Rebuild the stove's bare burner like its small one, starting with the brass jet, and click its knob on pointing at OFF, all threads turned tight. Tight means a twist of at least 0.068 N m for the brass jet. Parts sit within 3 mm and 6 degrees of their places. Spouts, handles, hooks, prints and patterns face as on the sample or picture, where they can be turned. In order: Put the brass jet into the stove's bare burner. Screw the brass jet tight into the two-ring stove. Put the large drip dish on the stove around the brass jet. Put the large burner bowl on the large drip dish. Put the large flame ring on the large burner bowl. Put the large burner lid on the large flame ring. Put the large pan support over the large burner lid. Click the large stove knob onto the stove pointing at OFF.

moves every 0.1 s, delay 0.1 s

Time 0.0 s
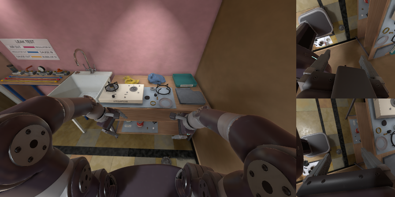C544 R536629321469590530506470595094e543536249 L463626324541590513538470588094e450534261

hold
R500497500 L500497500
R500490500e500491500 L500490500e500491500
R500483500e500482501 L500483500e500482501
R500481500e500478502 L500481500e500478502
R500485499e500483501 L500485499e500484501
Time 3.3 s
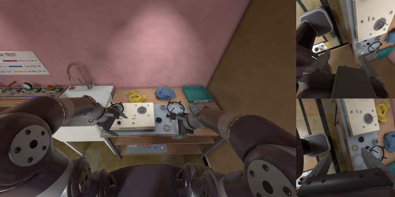C544 R536629321469590530506470595094e544536245 L463626324541590513538470588094e451534257

B555510492
B547509493
B539508494
B529506496
B518503497
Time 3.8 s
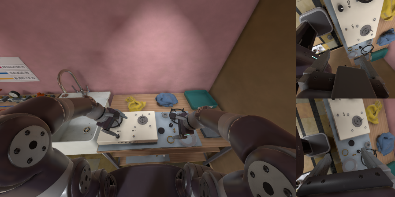C544 R536629320469590530506470595094e544536246 L463626324541590513538470588094e451534257

hold
hold
hold
hold
hold
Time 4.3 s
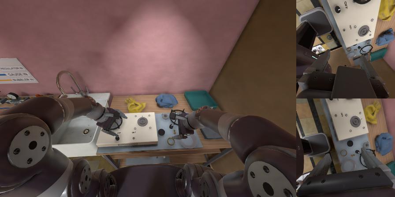C544 R536629321469590530506470595094e543536250 L463626325541590514538469587094e450534261

hold
hold
hold
hold
R502506503501493497496 L497499500500499500500
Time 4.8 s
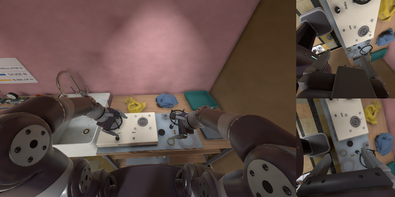C544 R536629321469590530506470595094e543536249 L463626324541590513538470588094e450534261

R505514508503485493488 L493500501500497500500
R509524514504475489500 L486500502500494500500
R512531518505467485490 L480500502500492500500
R513535520506462484500 L475500502500489500500
R513537520505460484491 L471500501500487500500
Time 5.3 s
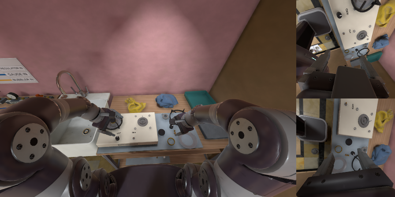C544 R541640327474594524462467586072e546536264 L456626325540590518529469591094e450534260

R514537521505459484500 L468500499500486501500
R514537521504459485491 L466500497500486501500
R514537520503459486500 L467499495499486501500
R514536520502458487491 L469499494499487500500
R514536521501458488500 L473500494500488500500
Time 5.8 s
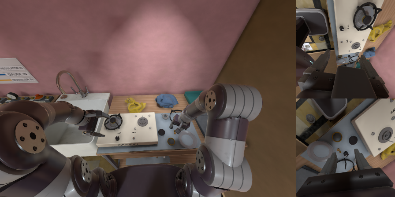C544 R548660338485598514407481531045e551544291 L439626324535590527505470595094e449534260

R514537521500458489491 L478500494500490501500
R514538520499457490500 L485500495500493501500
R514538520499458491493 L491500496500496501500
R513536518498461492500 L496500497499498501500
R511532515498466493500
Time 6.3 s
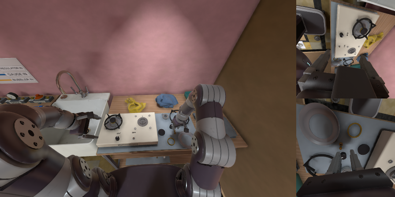C544 R555681349495600503410497456029e554560313 L430626322530590531493469595094e449534259

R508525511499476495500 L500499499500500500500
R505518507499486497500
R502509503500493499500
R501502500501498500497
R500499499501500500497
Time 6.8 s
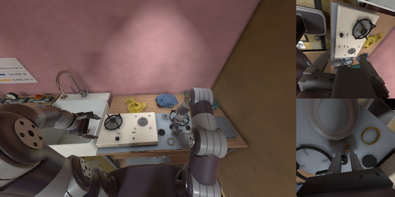C544 R558691353500600500429499430028e554572322 L430626322530590531492470595094e449534259

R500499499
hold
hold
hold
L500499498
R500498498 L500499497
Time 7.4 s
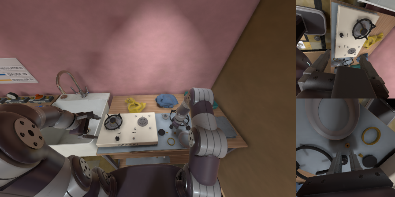C544 R558691353500600500429500430026e554572322 L430626322530590531492470595094e449534259

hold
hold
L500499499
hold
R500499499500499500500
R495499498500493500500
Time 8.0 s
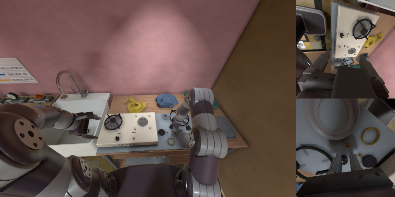C544 R558691353500600500429500430026e554571322 L430626321530590531492470595094e449534259

R489498496500485500500
R481498494500475500500
R475498494500467500500
R475498494500466500500
R478498494500470500500
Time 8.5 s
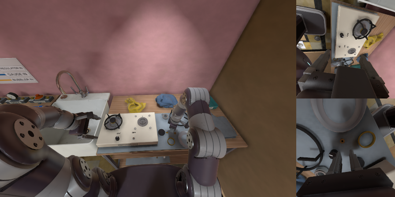C544 R549691351500600500463500407026e549570322 L430626321530590531492470595094e449534259

R483498495500478500500
R489498496500485500500
R495499498
R499499499500498500500
hold
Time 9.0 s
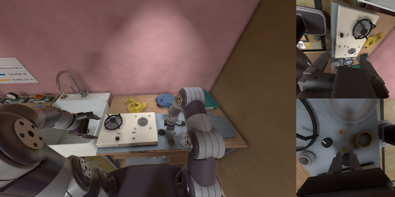C544 R543690350500600500492500400026e544570321 L430626321530590531492470595094e449534259

hold
R501503499500494500500
R501508500500486500500
R501513500501480500500
R501517500501479501500
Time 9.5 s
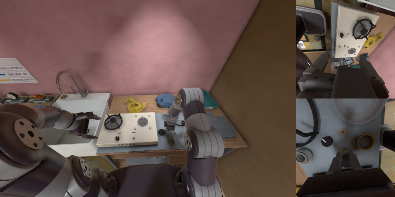C544 R543693350500600500506500400026e544571322 L430626321530590531492470595094e449534259

R500518500500486500500
R500516500500494500500
R500509500
hold
hold
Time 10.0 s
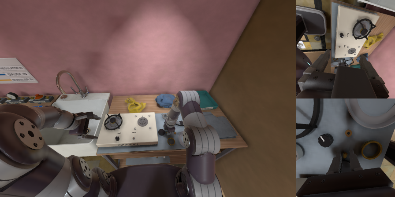C544 R543700350500600500524500403026e544578325 L430626321530590531492470595094e449534259

hold
R500499499500500500483
hold
hold
hold
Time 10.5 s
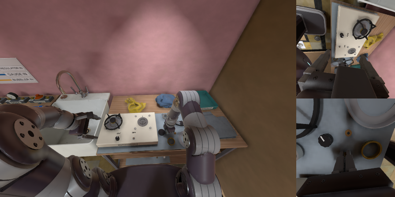C544 R543700350500600500524500403008e544578326 L430626321530590531492470595094e449534259

hold
hold
R501499499500500500519
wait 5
R500488499
R500478499
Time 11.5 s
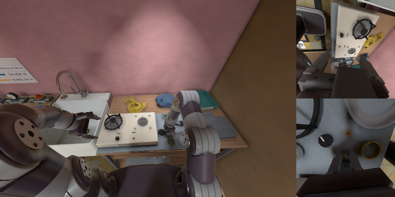C544 R543700350500600500524500403027e544578326 L430626321530590531492470595094e449534259

R500475499
R500479499
R500488499
R500496500500500500500
hold
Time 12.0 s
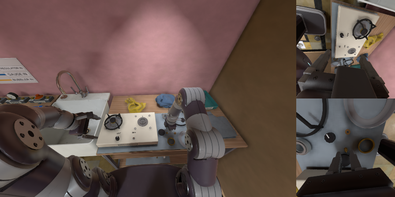C544 R543690350500600500524500403027e544570321 L430626321530590531492470595094e449534259

hold
R500511498500504500500
R501522497500507500500
R501524498
R500519499501502500500
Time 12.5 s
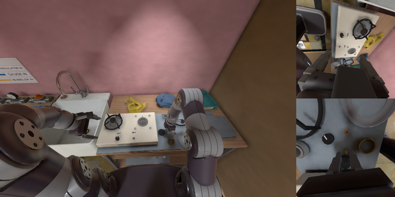C544 R543695350500600500519500402027e544573323 L430626321530590531492470595094e449534259

R500510499
hold
hold
hold
R500499500500500500482
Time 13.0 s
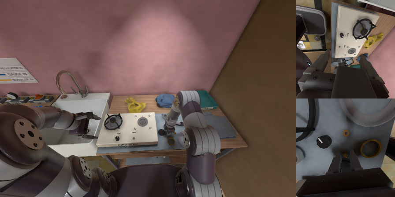C544 R543700350500600500517500401027e544578325 L430626321530590531492470595094e449534259

hold
hold
hold
hold
hold
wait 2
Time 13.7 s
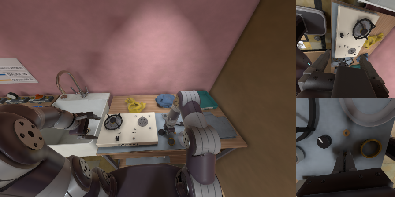C544 R543700350500600500517500401008e544578325 L430626321530590531492470595094e449534259

R500500499500500500519
hold
hold
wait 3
R501488499
R501477499
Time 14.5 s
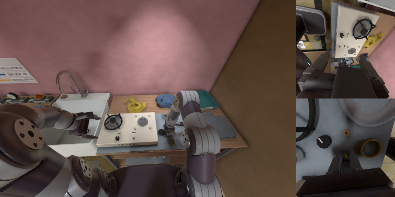C544 R543700350500600500517500401027e544578325 L430626321530590531492470595094e449534259

R500475498
R500479499
R500488500
hold
R500499499
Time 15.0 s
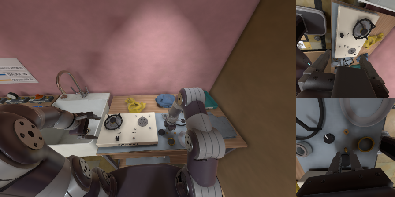C544 R543690350500600500517500401027e544570321 L430626321530590531492470595094e449534259

hold
R500500498500501500500
R500502498500505500500
R501504499500511500500
R501506499500518500500
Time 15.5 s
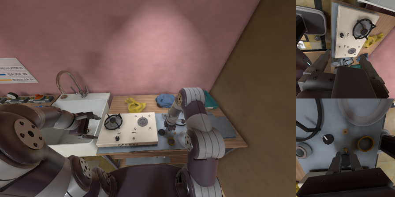C544 R543691350500600500512500401027e544570321 L430626321530590531492470595094e449534259

R500509499500523501500
R500512499500523501500
R500515499500519500500
R500515499500511500500
R500512499
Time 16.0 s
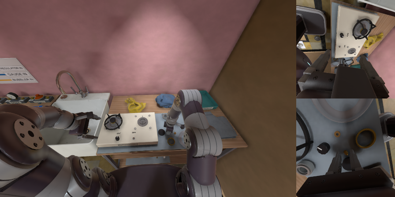C544 R543698350500600499476499403027e544575324 L430626321530590531492470595094e449534259

R500506499
R500502498
hold
R501499499
R501499500501500500482
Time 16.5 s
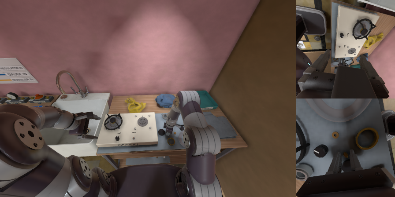C544 R543700349500600500474500403027e544578325 L430626321530590531492470595094e449534259

hold
R500499499
hold
hold
hold
R500499499500500500518
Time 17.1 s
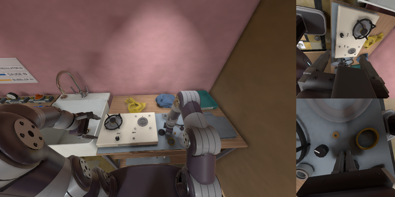C544 R543700350500600500474500403009e544578325 L430626321530590531492470595094e449534259

hold
hold
hold
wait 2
R501491499501501502500
R501483499501502505500
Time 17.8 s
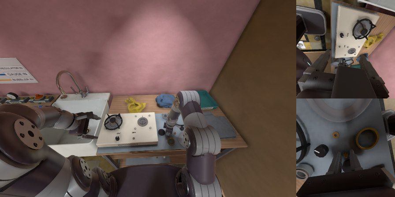C544 R543700350499600500474500403027e544577325 L430626321530590531492470595094e449534259

R501482499501502506500
R500485499501501505500
R500491499
hold
hold
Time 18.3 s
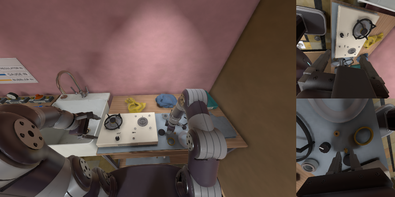C544 R543693350492600502472500404027e547572321 L430626321530590531492470595094e449534259

R500510499
R500519499500499501500
R500521499
R501517499
R501509499
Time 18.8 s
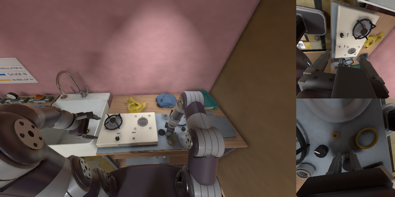C544 R543700349491600502473499404027e548577324 L430626321530590531492470595094e449534259

hold
hold
hold
R500499499501500500482
hold
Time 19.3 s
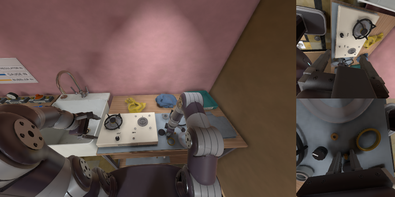C544 R543702350491600502473500404024e548579325 L430626321530590531492470595094e449534259

hold
hold
R500499499500500500496
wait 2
R500486500501497499500
R501473500504494497500
R501474500507490495500
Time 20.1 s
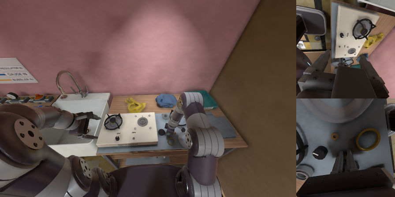C544 R543700349492600503474501403012e547577323 L430626321530590531492470595094e449534259

R500482501508486494500
R501486502509484493500e493484498 Le500500500
R500486503511482493500e493482503 Le500500499
R499484503515475491500
R500481503519469488500
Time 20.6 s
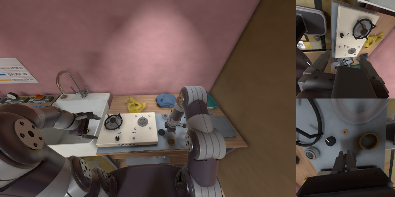C544 R543690351500598518501518402012e544566320 L430626321530590531492470595094e449534259

R498480503521466486500
R495481502522464487500
R493483503523464489500
R491484503523464490500
R489485501523463490500
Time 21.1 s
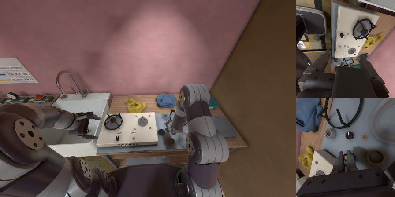C544 R542680353498584554563543435012e543562316 L430626321530590531492470595094e449534259

R488485499523463491500
R485487498524463493500
R483489497524463495500
R482491496524462496500
R481493494524462497500
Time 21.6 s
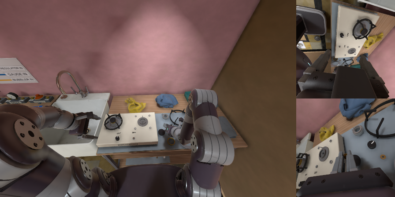C544 R534673353465559573590542510012e556570318 L430626321530590531492470595094e449534259

R480495493525462500500e531529499 Le500500500
R479497491524462502500e520530491 Le500500500
R478499488523463503500e510532492 Le500500500
R478502486522464505500e503535498 Le499500500
R478508486520465507500e497542505 Le499500500
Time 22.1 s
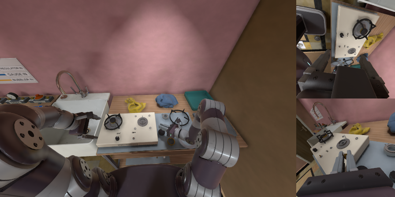C544 R522670349419529552558521579012e568585316 L429626321530590531492470595094e449534259

R479514487517468508500e492546508 Le499500500
R485520490512478506500e491542506 Le500500500
R492522494506489503500e494534502 Le500500500
R497514496
hold
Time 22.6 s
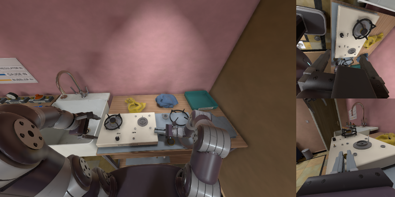C544 R513678344401509514514501599012e565607318 L430626321530590531492470595094e449534259

hold
R500499500500500500500
hold
R500500500
R500501499
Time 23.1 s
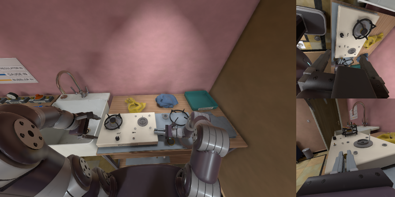C544 R513679344401509513513500599012e565608319 L430626321530590531492470595094e449534259

R500502499
R500502499
R500502500
R500502500
R500502499
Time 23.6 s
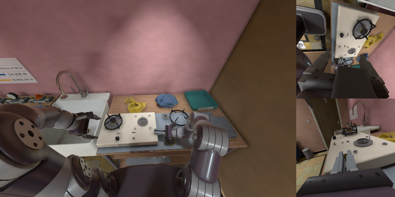C544 R513680344401509513513500599012e565609319 L430626321530590531492470595094e449534259

R500502499
R500502499
R500499499
hold
hold
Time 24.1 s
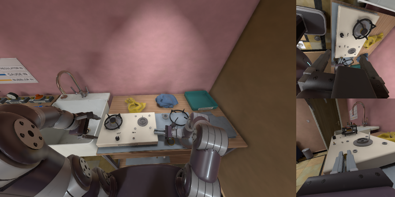C544 R512681344401508513514500599012e565610319 L430626321530590531492470595094e449534259

hold
hold
hold
R500499499500500500511
hold
hold
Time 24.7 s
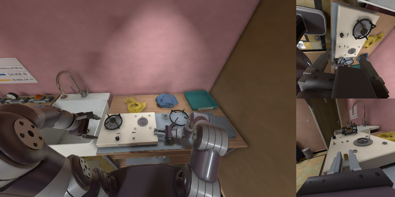C544 R512681344401509513514501599023e565610319 L430626321530590531492470595094e449534259

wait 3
R500494499501500500504
R500488499
R500482499500501499500
R500480500499503497500
R501484503496512487500
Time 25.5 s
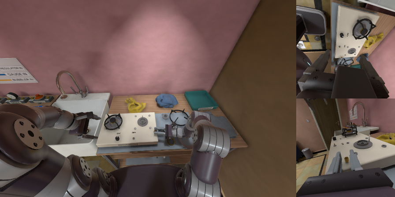C544 R512677344401510514514500599027e565605318 L430626321530590531492470595094e449534259

R501492505493522477500
R502496505489527473500
R503498504487529474500e467448457
R505499504485530476500e463454458 Le500500501
R505499503482531479500e464459466 Le500501500
